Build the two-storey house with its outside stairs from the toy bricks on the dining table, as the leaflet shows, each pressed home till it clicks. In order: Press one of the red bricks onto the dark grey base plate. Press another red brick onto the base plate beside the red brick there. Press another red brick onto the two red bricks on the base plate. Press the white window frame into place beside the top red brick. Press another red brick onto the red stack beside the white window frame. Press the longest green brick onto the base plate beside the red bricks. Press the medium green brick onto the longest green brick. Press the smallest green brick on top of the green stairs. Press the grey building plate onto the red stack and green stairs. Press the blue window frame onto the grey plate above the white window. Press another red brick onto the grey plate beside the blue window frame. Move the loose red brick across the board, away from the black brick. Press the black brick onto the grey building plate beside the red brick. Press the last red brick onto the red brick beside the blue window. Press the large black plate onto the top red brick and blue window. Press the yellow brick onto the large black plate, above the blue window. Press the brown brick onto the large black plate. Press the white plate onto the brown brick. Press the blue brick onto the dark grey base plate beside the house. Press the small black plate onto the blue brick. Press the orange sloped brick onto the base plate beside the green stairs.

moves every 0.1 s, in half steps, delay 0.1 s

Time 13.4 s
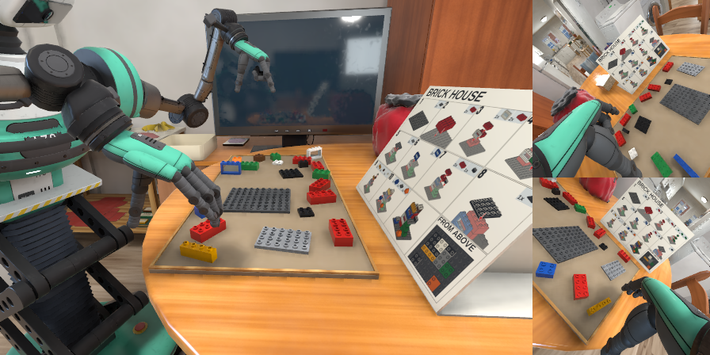C520 R464545339500600500598500519096t515488623i521606624m504606625r487607622l472604602e383499270 L489503457498600495407500538071t515512623i516395624m506456574r490460566l479461559e428522499

L535530475485492511500e519522480
L539536468483492512500e523524475
L543538459480492514500e526524471
L548542448480492516500e531524466
L550544436482492516500e537522459
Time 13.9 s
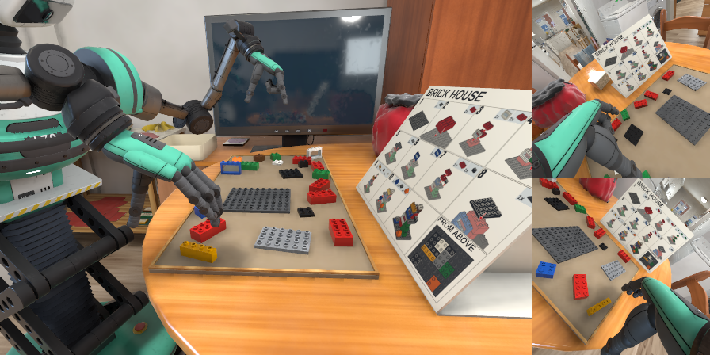C520 R464545339500600500598500519096t515488623i521606624m504606625r487607622l472604602e383499270 L499512449488597480406495533071t515512623i516395624m506456574r490460566l479461559e433527493

L551544424484494517500e540520454
L550544411486494517500e543516449
L547542398488494518500e546512445
L544540387492496517500
L540536378495496513500
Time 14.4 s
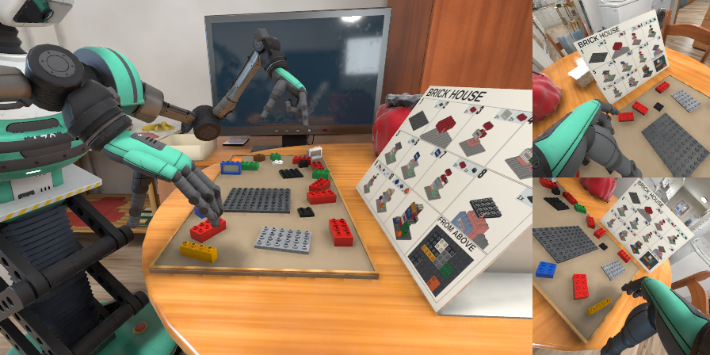C520 R464545339500600500598500519096t515488623i521606624m504606625r487607622l472604602e383499270 L511522427474591467406483529071t515512623i516395624m506456574r490460566l479461559e444531481

L535530371500496510500e549490436
L530526369502496509500e549480436
L525522370507496506500e547472435
L520518375510496500500e543468434
L515512380515496496500e538460435
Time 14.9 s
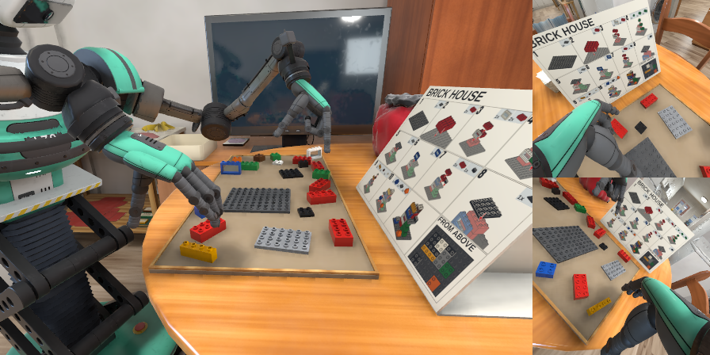C520 R464545339500600500598500519096t515488623i521606624m504606625r487607622l472604602e383499270 L519530395466589469407473526071t515512623i516395624m506456574r490460566l479461559e457528465

L512508390516494492500e534456438
L513504402517494488500e529452441
L514502415518492486500e524450444
L516496428519492482500e521448449
L519494441519490480500e515448454
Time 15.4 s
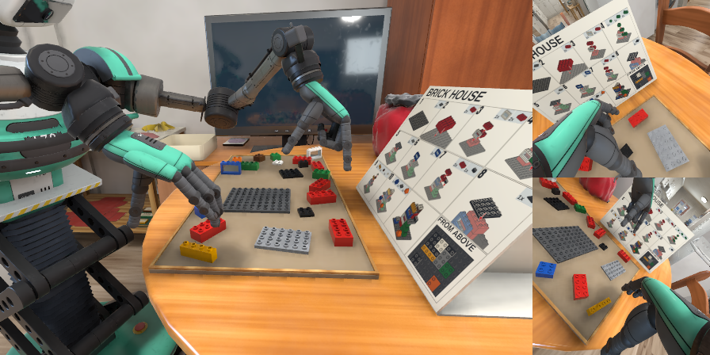C520 R464545339500600500598500519096t515488623i521606624m504606625r487607622l472604602e383499270 L522532372472594480405476519071t515512623i516395624m506456574r490460566l479461559e465516449

L520488453517490480500e512450460
L521484464515492479500e507452465
L521484472513492479500e503460470
L521482480513492481500e503460472
L518484486511492482500e501468478
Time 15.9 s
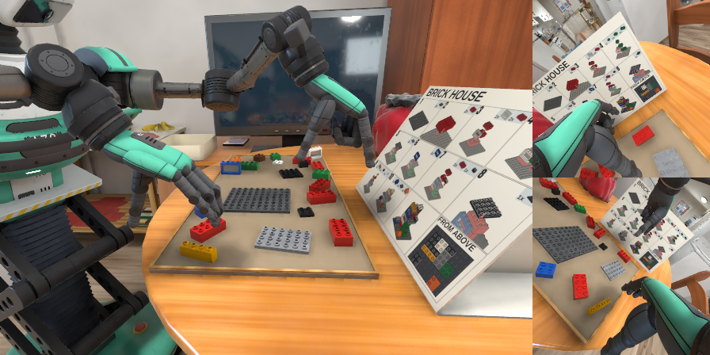C520 R464544339500600500598500519096t515488623i521606624m504606625r487607622l472604602e383499270 L528529361490599493401491509071t515512623i516395624m506456574r490460566l479461559e468504438

L517484490508494485500e500474484
L512486495505496489500e501480488
L507490498504498493500e499486494
hold
hold
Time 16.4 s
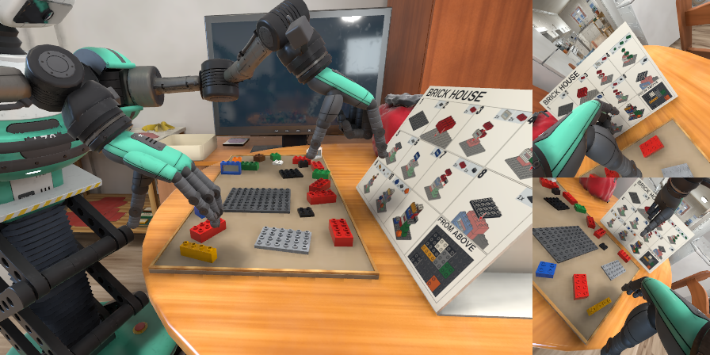C520 R464545339500600500598500519096t515488623i521606624m504606625r487607622l472604602e383499270 L532526359501600500400501504071t515512623i516395624m506456574r490460566l479461559e468498434

hold
hold
hold
L500498502
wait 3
L500510500t500497501i499508502
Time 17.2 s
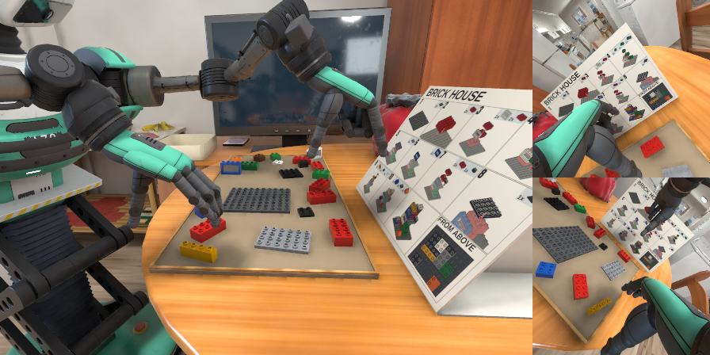C520 R464545339500600500598500519096t515488623i521606624m504606625r487607622l472604602e383499270 L532526359502600500400502504071t515512623i516395624m506456574r490460566l479461559e468497434

L500520500t500492501i499514501
L500530502t500489501i500515497
L500534502t500488500i500511493
L500540502t500490497i500510486
L500542500t500490491i501511486
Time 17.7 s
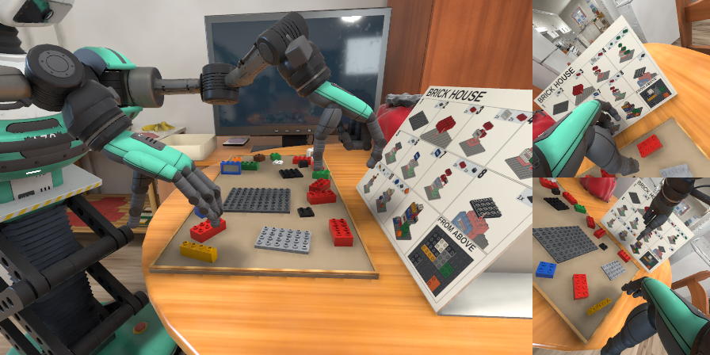C520 R464545339500600500598500519096t515488623i521606624m504606625r487607622l472604602e383499270 L532531359502600500400502504050t515500624i515413622m506456574r490460566l479461559e468500435

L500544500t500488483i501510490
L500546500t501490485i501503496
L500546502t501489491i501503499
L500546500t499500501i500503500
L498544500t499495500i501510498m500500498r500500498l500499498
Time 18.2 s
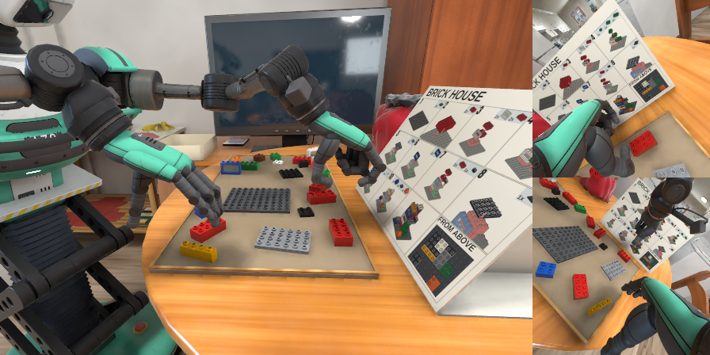C520 R464545339500600500598500519096t515488623i521606624m504606625r487607622l472604602e383499270 L533543359501600500400501504026t517482607i517425607m506456574r490460566l479461559e468505436

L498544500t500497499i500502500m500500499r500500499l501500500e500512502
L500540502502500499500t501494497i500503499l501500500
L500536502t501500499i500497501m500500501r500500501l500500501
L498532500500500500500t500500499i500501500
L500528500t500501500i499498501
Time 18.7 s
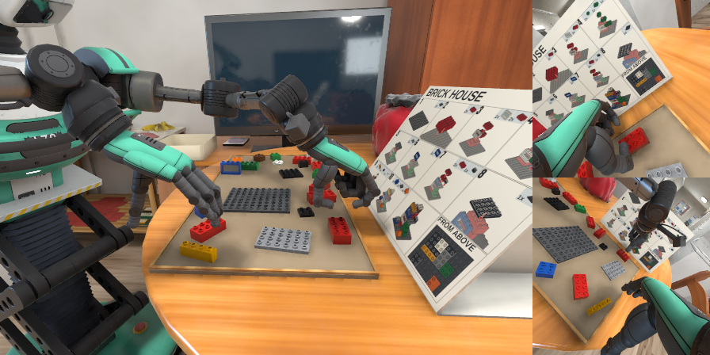C520 R464545339500600500598500519096t515488623i521606624m504606625r487607622l472604602e383499270 L532554359502600501400502504019t517478606i517430607m506457574r490460566l479461559e467509436

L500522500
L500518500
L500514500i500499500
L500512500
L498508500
